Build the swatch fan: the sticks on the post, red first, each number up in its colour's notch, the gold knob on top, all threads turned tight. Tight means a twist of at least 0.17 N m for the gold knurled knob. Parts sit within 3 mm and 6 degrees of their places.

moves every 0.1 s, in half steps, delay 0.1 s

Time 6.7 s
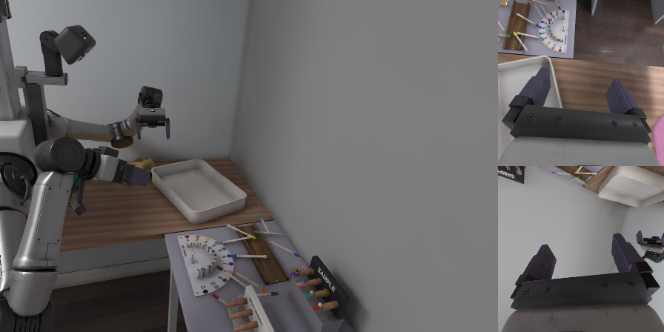C526 R446605431562551559423531555094e415647355 L430624540526560425405504470094e375657608

hold
R500496500 L500496500
R500488500e500488500 L500488500e500488500
R500478500e500478502 L500478500e500476500
R500466500e500468502 L500466500e498466500
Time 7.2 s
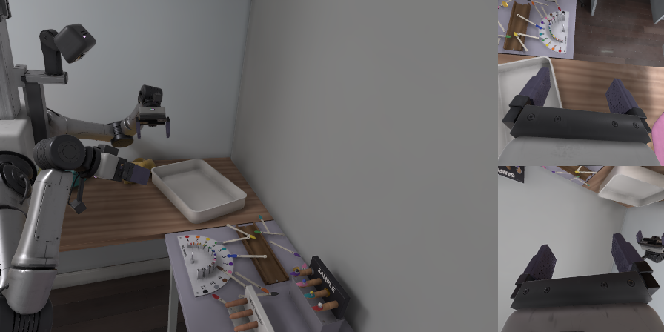C526 R446603431563551559423531555094e415645354 L430622540526560424405504470094e375656608

R500458500e500458500 L500458500e500458500
R500448500e499444496 L500448500e504450501
R500450500e499446496 L500450500e504452501
R500456500e498454498 L500456500e502458500
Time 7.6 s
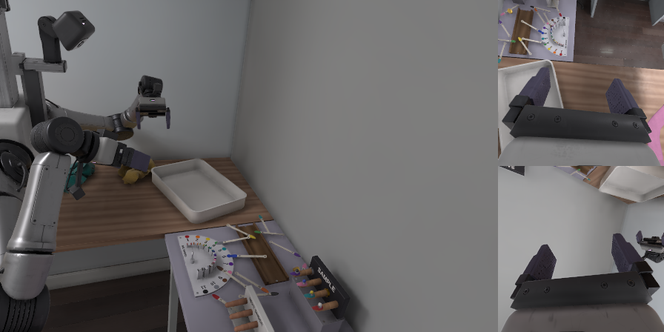C526 R446593431563551559423532555094e415636354 L430612540526560425405504470094e376647608

R500460500e500458500 L500460500e500460500
R500462500e500462500 L500462500e500462500
R500464500e500466502 L500464500e500464500
R500462500e500462500 L500462500e500462500
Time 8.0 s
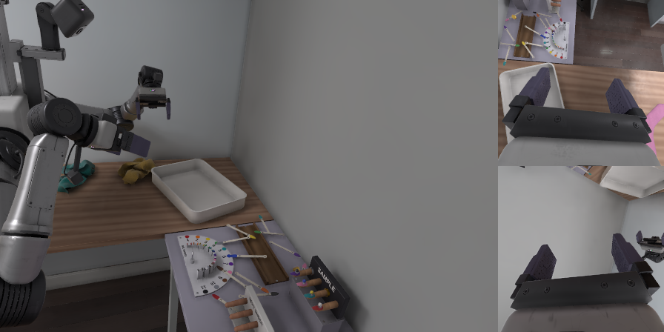C526 R446585431563551559423531555094e414626354 L430604540526560425405504470094e376638608

R500460500e500460500 L500460500e500460500
R500460500e500460500 L500460500e500460500
R500462500e502464502 L500462500e500462500
R500466500e502466502 L500464500e498464500
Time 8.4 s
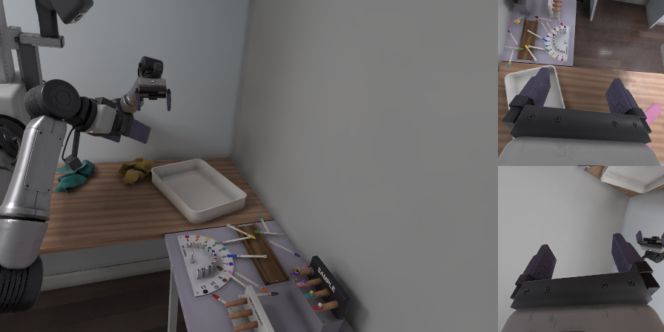C526 R446576431563551559423531555094e414618354 L430595540526560425405504470094e376630608

R500462500e500460500 L500462500e500462500
R500462500e500462500 L500464500e500462500
R500462500e500462500 L500462500e500462500
R500462500e500464500 L500462500e500462500
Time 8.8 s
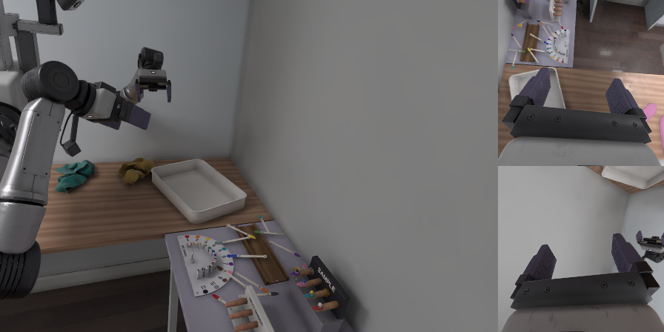C526 R446568431562551559422531555094e415610354 L430587540526560425405504470094e376622608

R500462500e500464500 L500462500e500462500
R502464500e500466502 L500464500e498464500
R500470500e503472507 L500468500e496466499
R500478500e503484507 L500478500e494474499
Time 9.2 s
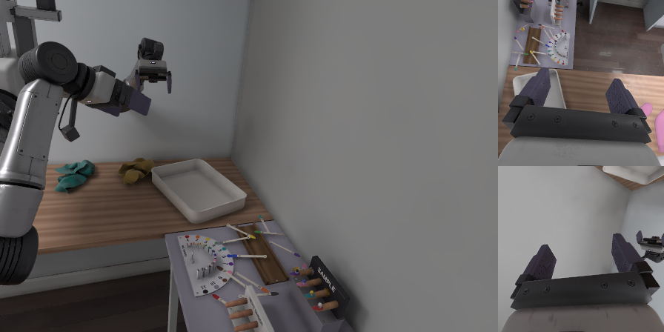C526 R446560431563551559423532555094e415602354 L430579540526560425405504470094e376613608

hold
L500498500
hold
hold
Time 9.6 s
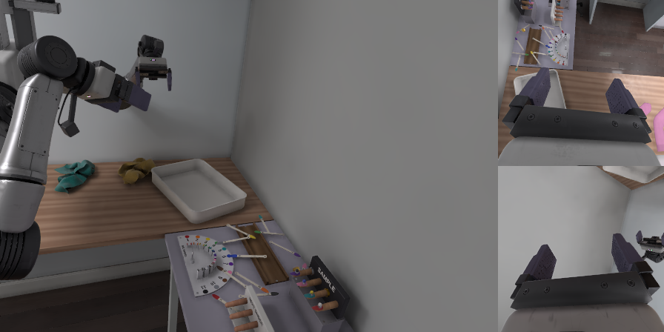C526 R446558431562551559422531555094e415600355 L430577540526560425405504470094e375610608

R500498500
hold
B505500500
B516500500
B529500500
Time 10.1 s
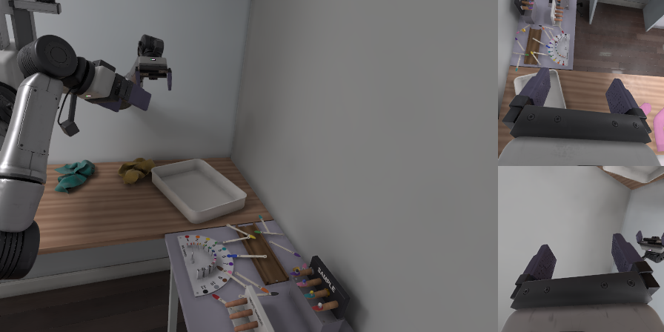C526 R447558431562551559422531555094e415600355 L431577540526560424405504470094e376610608

B542500500
B552500499
B559500499
B562500500
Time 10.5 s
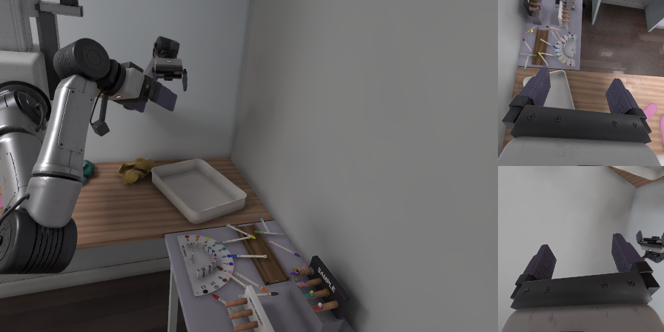C526 R462558437563551559423531555094e431600361 L446577546526560424405504470094e391610614

B563500500
B560500499
B555500499
B548500500
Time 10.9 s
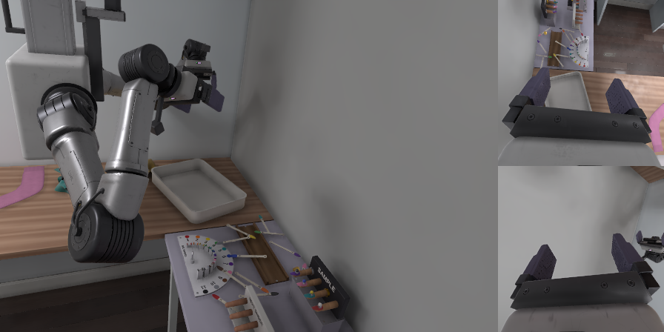C526 R488558447563551559423532555094e456600371 L472577556526560424405504470094e417610624

B538500500
B525500500
B512500500
hold
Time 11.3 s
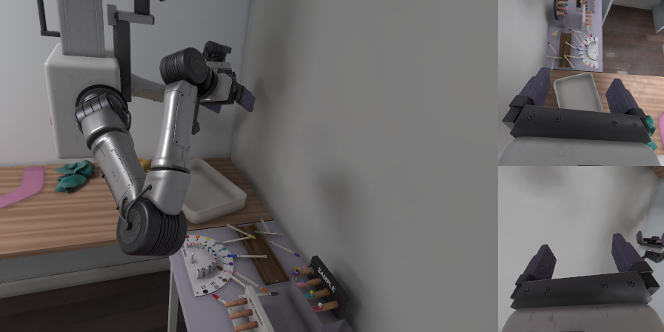C526 R504558454563551559423532555094e472599377 L489576563526560424405504470094e433610631

hold
hold
hold
hold
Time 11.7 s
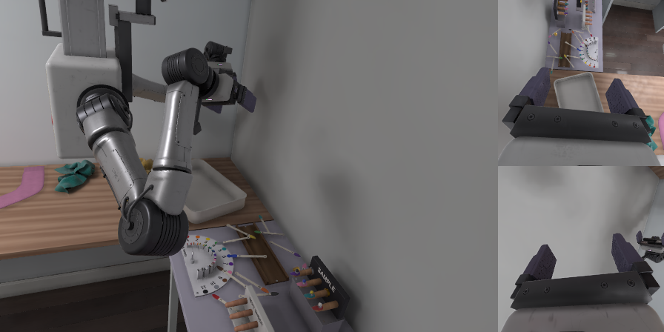C526 R504558454563551559423531555094e472599377 L488577563526560424405504470094e433610631

hold
hold
Re489492490
Re475482478
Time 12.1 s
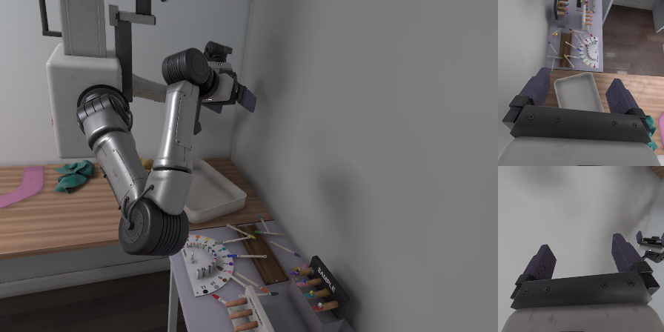C526 R504558454563551559423531555094e472599377 L488577563526560424405504470094e433610631

Re468476473
Re469474477
Re473480480
Re476480484
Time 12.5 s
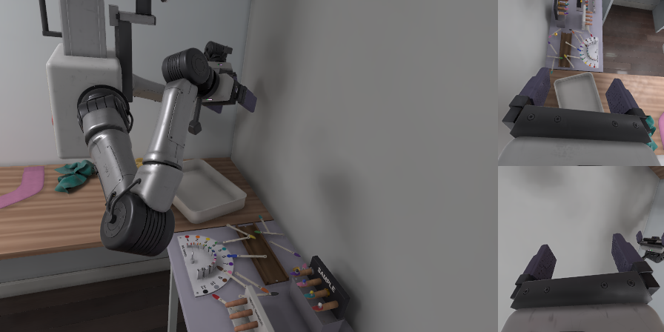C526 R504558454563551559423531555094e466595373 L488577563526560424405504470094e433610631

Re478484485
Re478484485
Re480484487
hold
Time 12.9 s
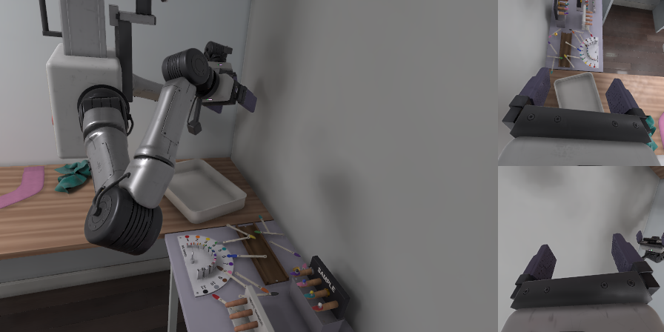C526 R504558454563551559423531555094e461591369 L488577563526560424405504470094e433610631

Re489488494
Re483488490
Re483488490
hold
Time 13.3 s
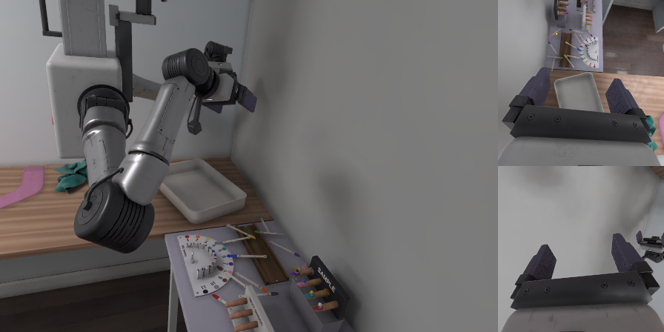C526 R504558454563551559423531555094e458588368 L488577563526560424405504470094e433610631

Re489488494
R500500500500500500460
R502504500499498506460e491486495
R503506505498496514460
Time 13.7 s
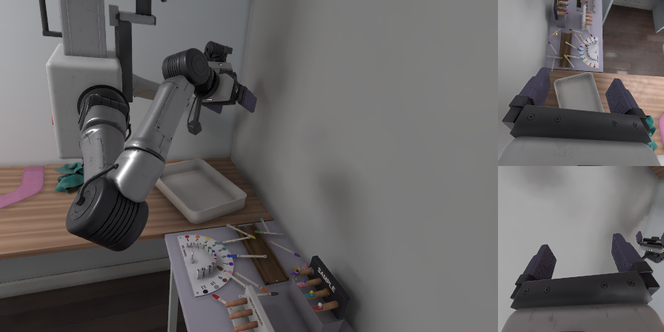C526 R504558454562551559422531555094e456586366 L488577563526560424405504470094e433610631

R509520509495492536500
R516536516489486559460
R523556522489482573460
R527574522495480578460
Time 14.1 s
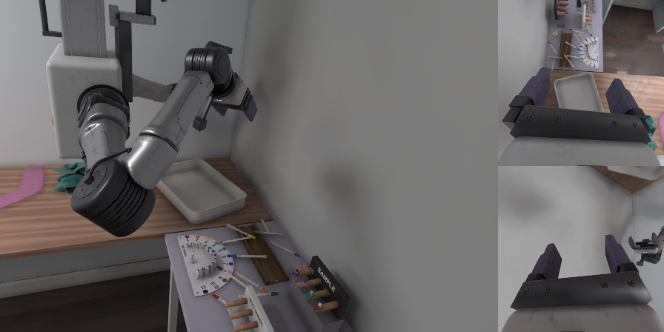C526 R507564457537571560412506547069e459578367 L488577563526560424405504470094e433610631

R526594518515486563460
R524608514541502536463
R520614505559518514500
R515612496566528501500e411620475
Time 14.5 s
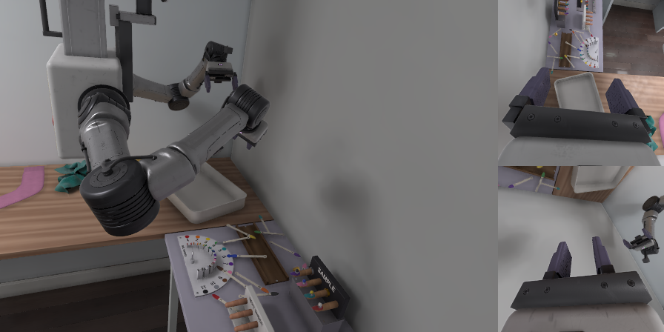C526 R512585460505567574415464538033e461577368 L489577563526560424405504470094e433610631

R510608487567536496500
R507608479563544497500
R504612474555548500500
R500618470542550506500
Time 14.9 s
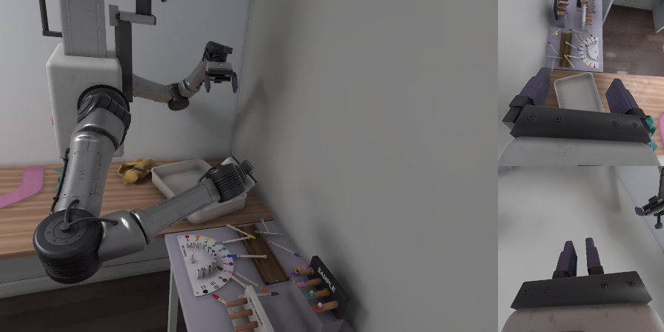C526 R515609457530526592426446539019e440604365 L488577563526560424405504470094e433610631

R499620465522554513500
R499622464505556521500e447478488
R497602463493550523500
R498566471487536518500e555370457
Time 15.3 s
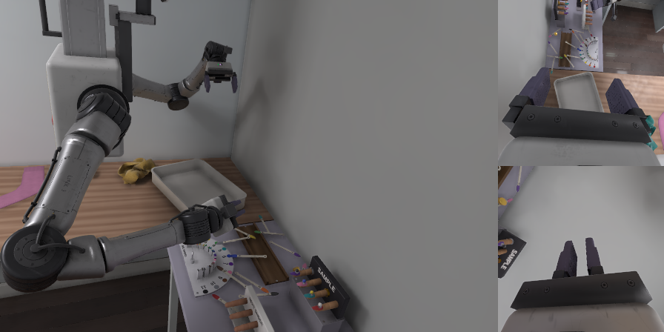C526 R514635450562519576452433556019e421617368 L488577563526560424405504470094e433610631

R500544484488526514500e562402475
R500544488486524514500e546448490
R496544485484524516500e531474498
R496546483481526518500e532482501
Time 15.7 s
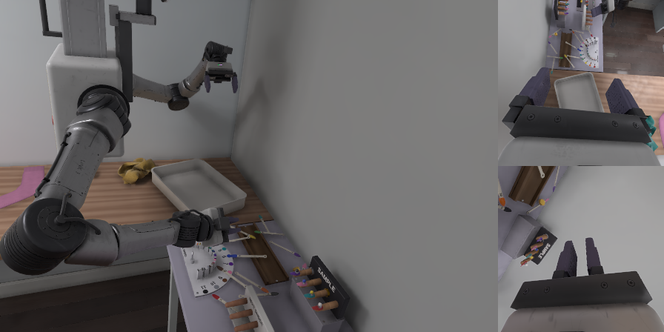C526 R514646446573534560472435570019e430597362 L489577563526560424405504470094e433610631

R497558477475534523500e554482506
R496572473465544529500e576484509
R491564477466540527500e583488516
R495540481473528518500e570488518
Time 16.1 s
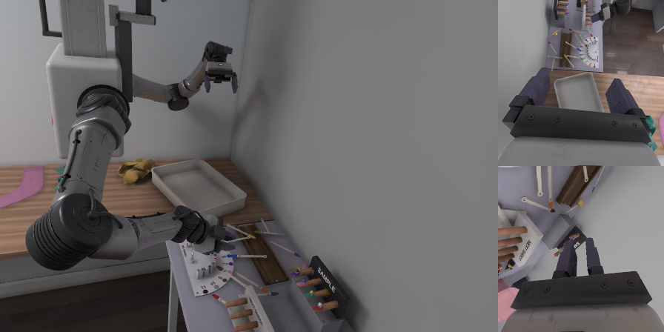C526 R512659441577557530505449586019e441594363 L488577563526560424405504470094e433610631

R496526485482520514500e548496515
R496522485484518512500e515522508
R496524487484516510500e489550506
R495524491484516512500e480564509
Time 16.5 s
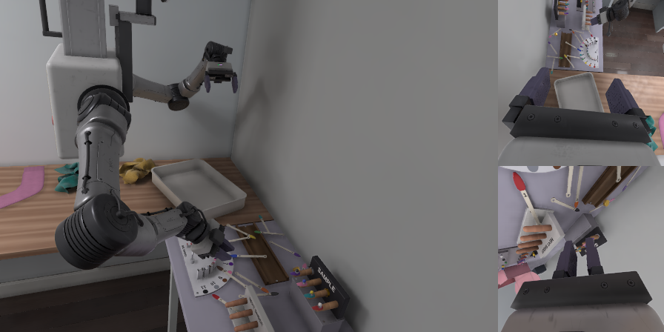C526 R512665437574567509523463590019e451595366 L489577563526560424405504470094e433610631

R495524491486516512500e474570512
R496532485480524513500e476588523
R489552476467536521500e486616544
R487562478460542527500
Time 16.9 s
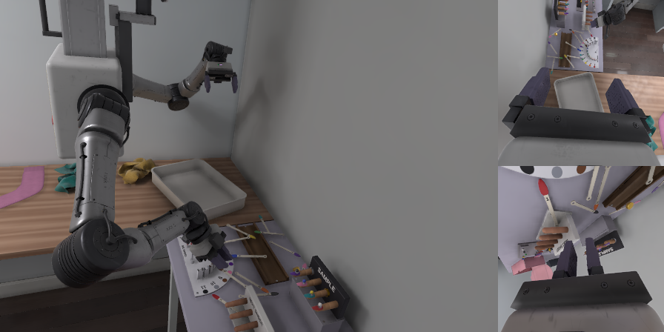C526 R510672434566574487540480589019e446611369 L488577563526560424405504470094e433610631

R488558484467534521500
R494546487478524513500
R497530490489512505500
R499516496
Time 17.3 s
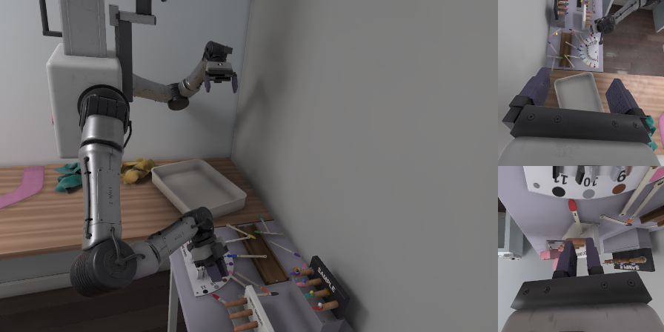C526 R508683431549576458561505579019e446631380 L488577563526560424405504470094e433610631

R498506500
R500502500500500500500
hold
hold
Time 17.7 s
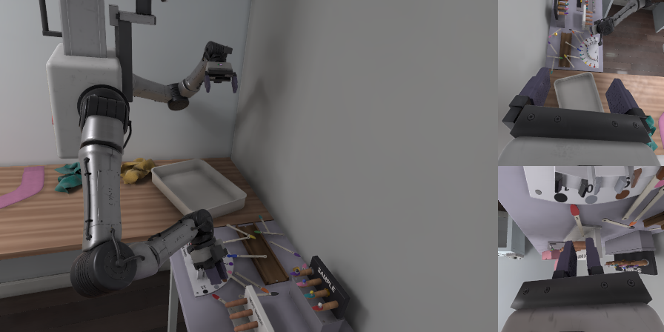C526 R508685431549576457561505579019e446633381 L488577563526560424405504470094e433610631

hold
Re523480493
Re542462488
Re546458490
Re543460494
